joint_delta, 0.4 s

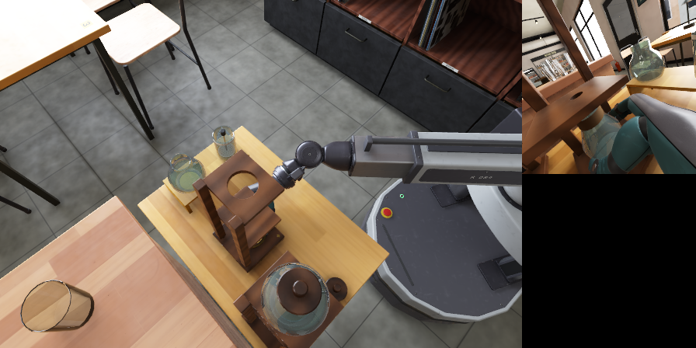R joints 20 87 112 61 -44 3, 790 -99 50, 43 78 -46, 87 -49 -2, 64, tips 16 5 123, 24 84 123, 6 83 123, -8 29 64, -17 31 56. Torso joints 384. Base. Camera 817 157 789, -11 -46 -88, -96 27 -2

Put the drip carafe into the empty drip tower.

R500498500502501498506t500496500i500504500m500504500r500500499l500500501 B500500500
